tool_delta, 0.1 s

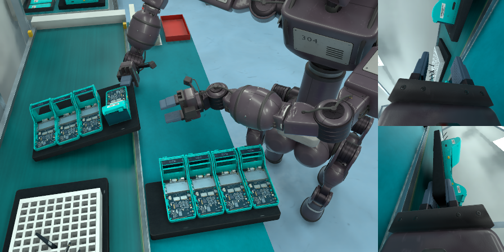R -243 779 1073, -4 6 -100, -20 -98 -5, 19. L -76 711 845, -96 23 -16, 22 97 5, 50. Camera 859, 0 68 74, 100 0 0

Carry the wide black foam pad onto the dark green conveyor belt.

R464504499504495494481 L500471480500500500500
